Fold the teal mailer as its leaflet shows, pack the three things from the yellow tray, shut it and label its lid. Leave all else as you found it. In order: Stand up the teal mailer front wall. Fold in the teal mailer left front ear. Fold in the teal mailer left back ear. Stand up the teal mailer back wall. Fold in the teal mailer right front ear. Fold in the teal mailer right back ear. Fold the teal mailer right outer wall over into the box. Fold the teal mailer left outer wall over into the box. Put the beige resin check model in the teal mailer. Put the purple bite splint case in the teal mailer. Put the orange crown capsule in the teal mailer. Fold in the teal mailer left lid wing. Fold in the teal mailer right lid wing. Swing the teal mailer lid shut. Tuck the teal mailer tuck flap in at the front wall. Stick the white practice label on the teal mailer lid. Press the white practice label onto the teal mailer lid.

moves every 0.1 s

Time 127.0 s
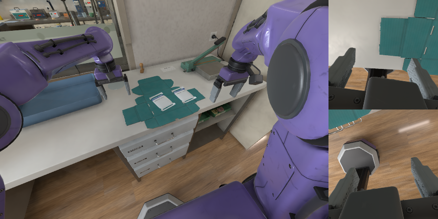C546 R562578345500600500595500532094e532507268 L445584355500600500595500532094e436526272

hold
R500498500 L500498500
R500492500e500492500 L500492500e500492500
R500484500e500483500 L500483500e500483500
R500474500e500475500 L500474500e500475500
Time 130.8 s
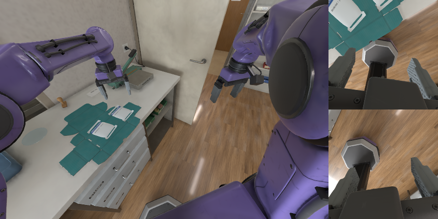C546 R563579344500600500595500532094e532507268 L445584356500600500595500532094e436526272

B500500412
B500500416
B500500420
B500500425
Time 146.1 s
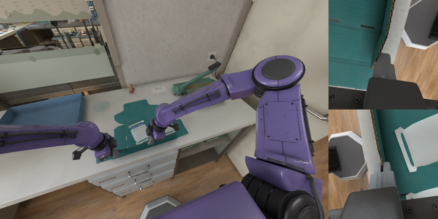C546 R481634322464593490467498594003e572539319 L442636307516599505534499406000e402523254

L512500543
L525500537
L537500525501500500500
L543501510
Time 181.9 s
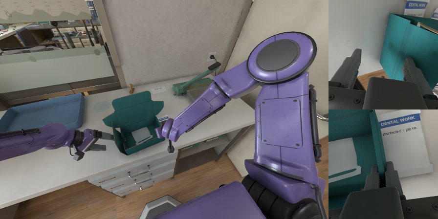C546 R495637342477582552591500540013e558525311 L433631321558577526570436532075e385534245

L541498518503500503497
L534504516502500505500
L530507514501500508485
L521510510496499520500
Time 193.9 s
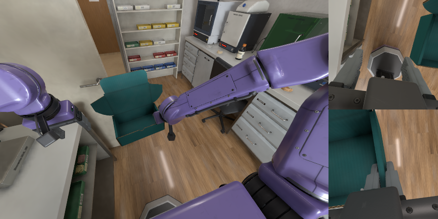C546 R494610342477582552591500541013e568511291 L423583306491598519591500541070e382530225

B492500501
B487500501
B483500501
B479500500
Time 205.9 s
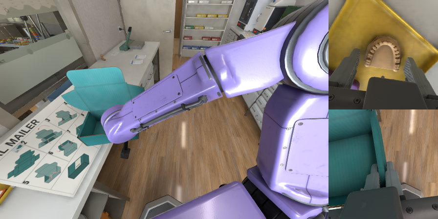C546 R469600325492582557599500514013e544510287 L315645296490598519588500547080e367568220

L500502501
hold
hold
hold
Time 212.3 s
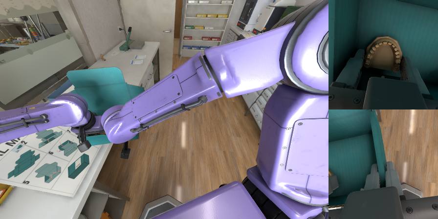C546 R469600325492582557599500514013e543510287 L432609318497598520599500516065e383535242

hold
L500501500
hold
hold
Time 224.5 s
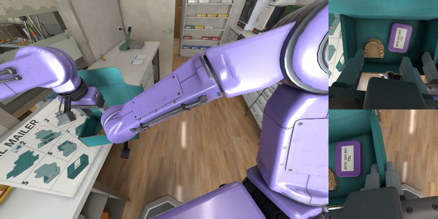C546 R469600325492582556599500514013e543510287 L434581322500598521600500499064e382537244

L419487462499516500500e465531443
L421487462499520501500e471534446
L423486463499523501500e478533450
L423486463499525501500e483533455
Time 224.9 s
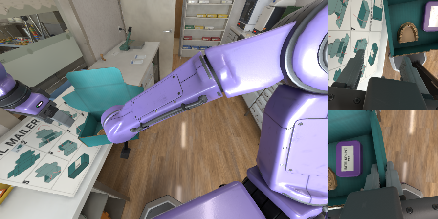C546 R469600325492582556599500514013e544510287 L408576310505598521598500478064e372548226

L421487463499525501500
L420488462499525501500
L420490462500525501500
L421493462500525500500
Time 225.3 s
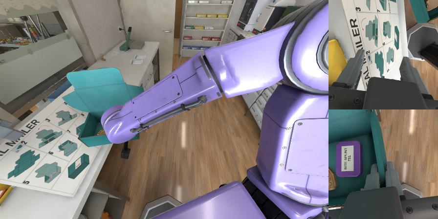C546 R469601325492582556599500514013e544510287 L382572297510598518587500451064e369558214

L422499463499525501500
L424506464499525501500
L427518465499525501500
L432531467499525501500
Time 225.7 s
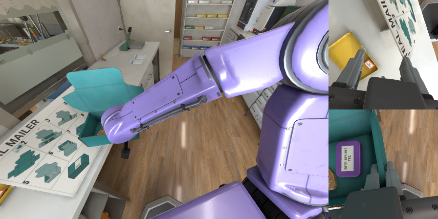C546 R469600325492582556599500514013e543510287 L360572287515598515572500431064e368562208

L438546470499525501500
L443558472499525501500
L447565473499525501500
L449568474499525500500
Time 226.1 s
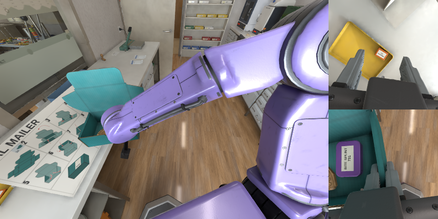C546 R469600325492582556599500514013e543510287 L337589276519598510546500411064e368568205

L450570475500524501500
L453571477500523501500
L460574480500519501500
L469573484500515501500
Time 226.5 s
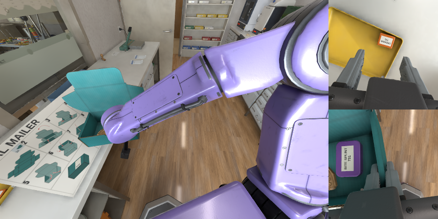C546 R469600325492582557599500514013e543510287 L322612268521598505521500402064e368571206

L481554490500509502500
L490530494
hold
hold
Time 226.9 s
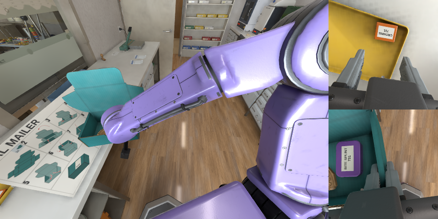C546 R469601325492582556599500514013e544510287 L317626265521598503513500401064e368572207

L501500500
L501500501500500500500
hold
L500500500
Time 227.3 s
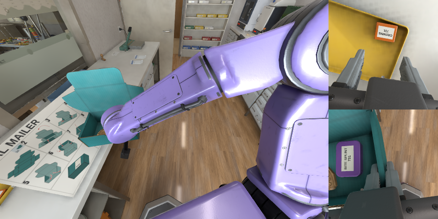C546 R469601325492582556599500514013e543510287 L317626266520598503513500401064e368572207

hold
L505508500
L515523502500499500500
L522539503
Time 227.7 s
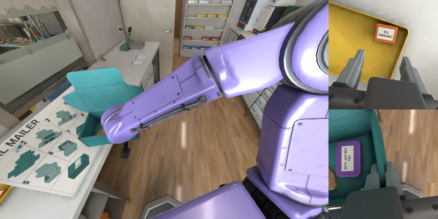C546 R469600325492582556599500514013e543510287 L318628266520598503513500401064e368573206

L524548503
L519544502500499499500
L513533501
L507520500
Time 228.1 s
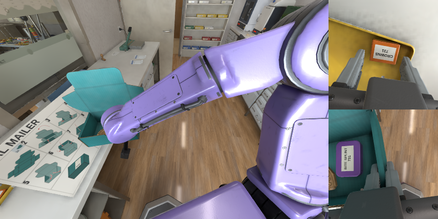C546 R469600325492582556599500514013e543510287 L325643267521598503515500401064e368575203

L503510500500500500500
L501504500
L501502500
hold
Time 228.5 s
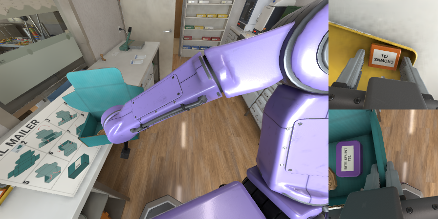C546 R469600325492582556599500514013e543510287 L326646267521598503515500401064e368575203

hold
hold
L500500500500500500483
hold
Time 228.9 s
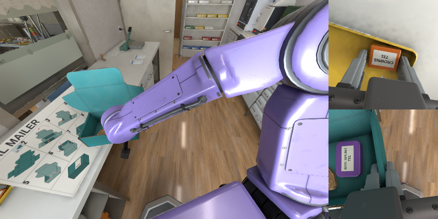C546 R469600325492582556599500514013e543510287 L326646267521598503515500401049e368576203

hold
L500499500500500500496
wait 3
L500493500
L500484500
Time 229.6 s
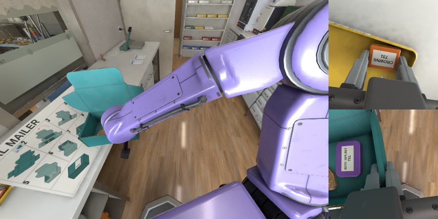C546 R469600325492582556599500514013e543510287 L325645267521598503515500401049e368575203

L500469500
L501459500
L501465500
hold
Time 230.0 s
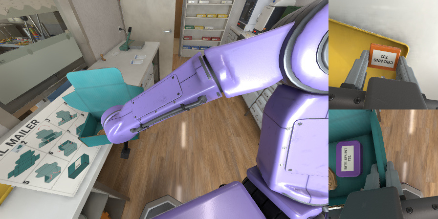C546 R469600325492582557599500514013e543510287 L326634267521598503515500401049e369575202

hold
hold
hold
hold
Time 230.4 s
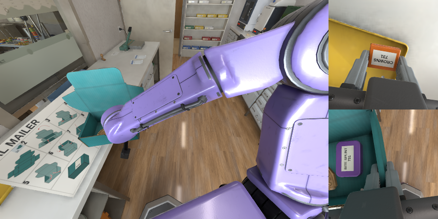C546 R469601325492582556599500514013e543510287 L326633267521598503515499401049e369575202

L507473504500495500500
L514447508500489500500
L522425514500483501500
L528422516500478500500
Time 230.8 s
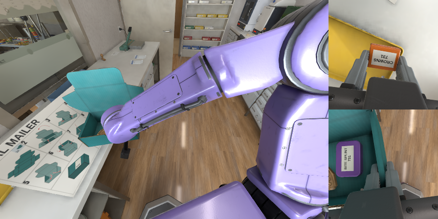C546 R469601325492582556599500514013e543510287 L330617270520598506527500404049e369575200

L531422518500476500500
L532423519500474500500
L532423519499474500500
L533423520500474499500
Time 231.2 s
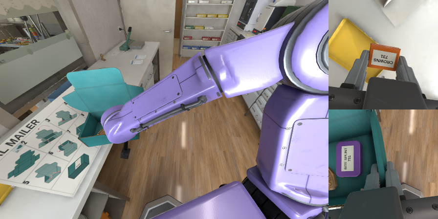C546 R469601325492582557599500514013e543510287 L340591276517598511554500416049e369571202

L535426521500474499500e498477520
L539433523500474500500e499478521
L545446527500474500500
L553461531500474500500
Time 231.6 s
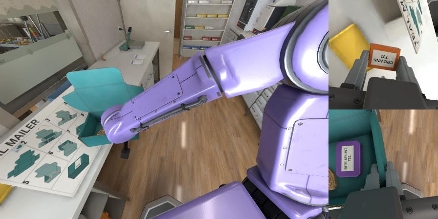C546 R469600325492582557599500514013e543510287 L351571283513598515574500433049e368564209

L561478536500473499500
L567492539500473499500
L570504541500474500500
L571512542501474500500
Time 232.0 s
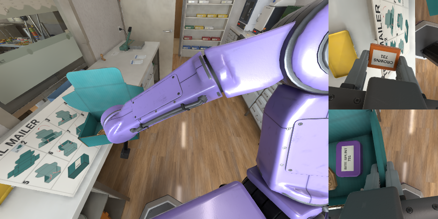C546 R469600325492582557599500514013e543510287 L375567297507598519592500462049e369558215

L570520541501474500500e503488526
L569525541501474499500e505487531
L568529540501474499500e507486536
L568530541501475499500e511483541
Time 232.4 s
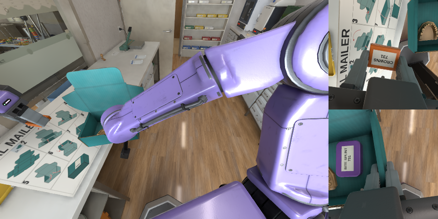C546 R469600325492582557599500514013e543510287 L398574310501598520600501491049e370553225

L568528541501477500500e516480547
L569524543501481500500e522479553
L569519545501486500500e528478556
L567514544501491499500e533481557
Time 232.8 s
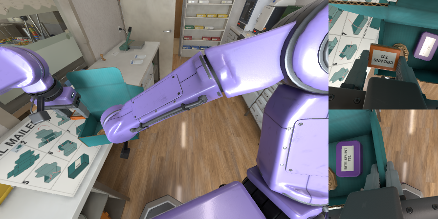C546 R469600325492582557599500514013e543510287 L418581323497598520599501511049e377545242

L554511533e528488544
L538513520
L519521508
L507531502
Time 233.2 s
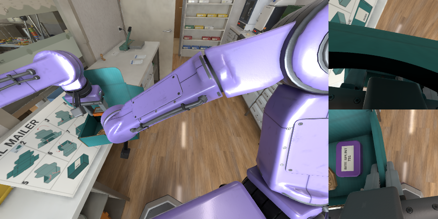C546 R469600325492582556599500514013e543510287 L433586331496598520599501515049e384542253

L501538500
L498541500e492519503
L495539503e492520503
L491536506e493520503
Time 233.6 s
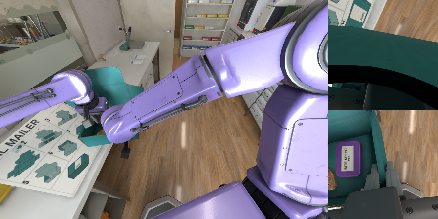C546 R469600325492582556599500514013e543510287 L432601332497598520599500515049e383548255

L492530505e495515502
L495525503e496513502
L498519501
L500514500
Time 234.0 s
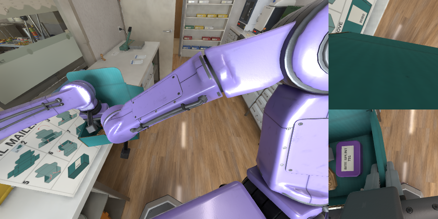C546 R469600325492582556599500514013e544510287 L431608333497598520599500515049e381553256

hold
hold
hold
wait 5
L500499499500500500510
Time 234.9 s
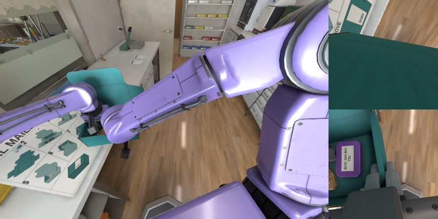C546 R469600325492582556599500514013e543510287 L431610333497598520599500515049e381554256

L499497499501499500508
L499487499
L500474499
L505457496
